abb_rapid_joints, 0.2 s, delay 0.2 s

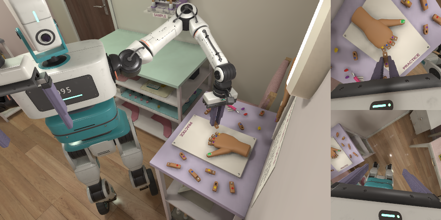R joints 151 9 -114 75 -30 98 -122, 372 -25 422, 0 0 -100, 0 -100 0, 128. L joints 46 118 -69 114 105 -66 -7, 233 539 69, 0 -6 -100, -5 -100 6, 16. Torso joints 379. Base. Camera 751 183 739, -70 18 -69, 32 94 -9
T_ROB_R: MoveAbsJ [150.9,8.7,-113.6,75.4,-30.2,98.4,-122.0], vmax, fine, tool0;
T_ROB_R: g_MoveTo 128.0;
T_ROB_L: MoveAbsJ [45.8,118.4,-68.7,114.4,104.8,-65.6,-7.0], vmax, fine, tool0;
T_ROB_L: g_MoveTo 16.2;
Set_torso [379.1];
Set_base [0.0,0.0,0.0];

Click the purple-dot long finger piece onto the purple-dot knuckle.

T_ROB_R: MoveAbsJ [151.0,8.6,-113.6,75.2,-30.2,98.5,-122.1], vmax, fine, tool0;
T_ROB_L: MoveAbsJ [47.4,114.4,-66.1,119.6,99.5,-70.8,-41.3], vmax, fine, tool0;
T_ROB_L: g_MoveTo 0.0;
Set_torso [378.2];
Set_base [0.2,-0.1,0.0];
